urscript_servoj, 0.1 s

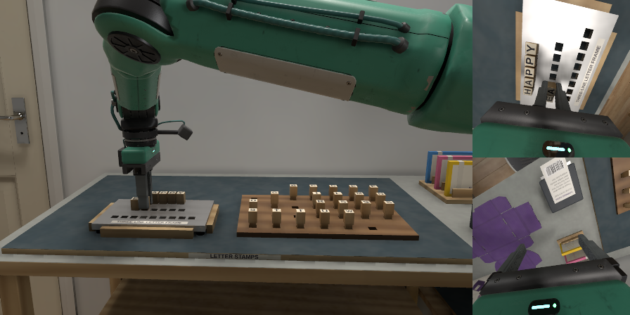R joints 106 8 -87 81 -75 97 -106, 574 65 246, 0 0 -100, 0 100 0, 110. L joints 26 106 -55 73 114 -69 72, 330 839 54, 1 -1 -100, -97 -24 -1, 16. Torso joints 576. Base. Camera -357 418 320, 93 30 -22, 30 -95 -1
servoj([1.8478, 0.1408, -1.5260, 1.4167, -1.3115, 1.6923, -1.8433]) # right
rq_move(0) # right
servoj([0.4587, 1.8563, -0.9512, 1.2804, 1.9911, -1.2036, 1.2534]) # left
rq_move(218) # left
set_torso([0.576])
set_base([0.000, 0.000, 0.0000])

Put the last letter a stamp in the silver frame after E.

servoj([0.4579, 1.8528, -0.9563, 1.2812, 1.9905, -1.1964, 1.2545]) # left
rq_move(255) # left
set_base([0.000, 0.000, -0.0006])
